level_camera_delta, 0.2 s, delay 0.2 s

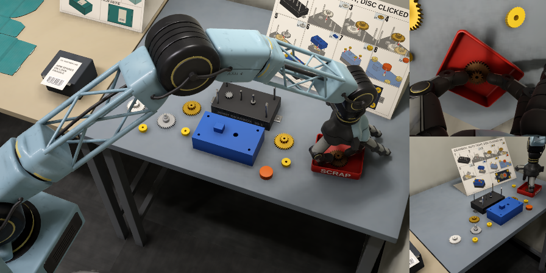R 278 1275 855, 0 100 0, 96 0 27, 33, tips 0 -29 158, 30 125 157, 0 27 160, -30 121 160. Base. Camera 1291, -5 80 59, 100 6 0

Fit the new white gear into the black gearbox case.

R490447504500499500499t500500500i500501500m500500500r500503497 B500500500
